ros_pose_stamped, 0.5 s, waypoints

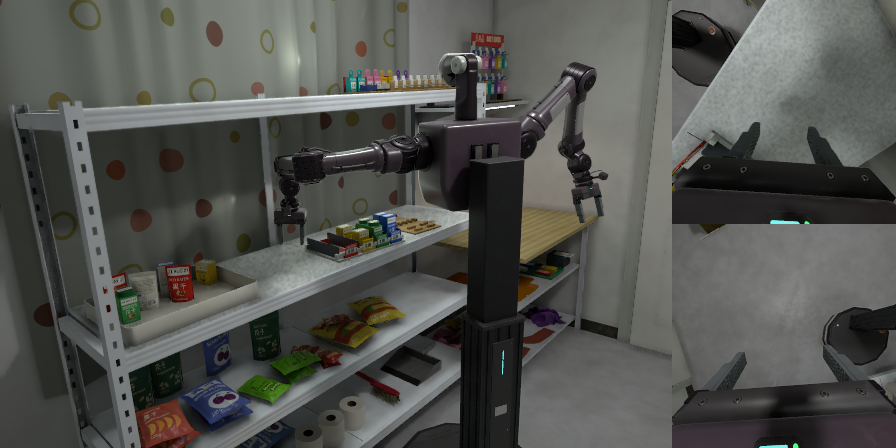R 72 -590 127, -29 -10 -95, -20 98 -4, 110. L 383 513 113, 9 0 -100, 46 88 4, 67. Base. Camera -1324 960 633, 91 -33 -26, -35 -93 -5
right_pose: {position: {x: 0.0720, y: -0.5904, z: 0.1266}, orientation: {x: 0.097, y: -0.984, z: 0.034, w: 0.148}}
right_gripper: {position: 0.1100}
left_pose: {position: {x: 0.3825, y: 0.5132, z: 0.1128}, orientation: {x: 0.240, y: 0.970, z: 0.012, w: 0.045}}
left_gripper: {position: 0.0669}
base: {forward: 0.0000, left: 0.0000, turn_left: 0.000}

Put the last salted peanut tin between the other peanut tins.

right_pose: {position: {x: 0.0720, y: -0.5908, z: 0.1264}, orientation: {x: 0.097, y: -0.984, z: 0.034, w: 0.149}}
left_pose: {position: {x: 0.3680, y: 0.5354, z: 0.1088}, orientation: {x: 0.393, y: 0.919, z: 0.015, w: 0.035}}
base: {forward: 0.0000, left: 0.0011, turn_left: 0.000}
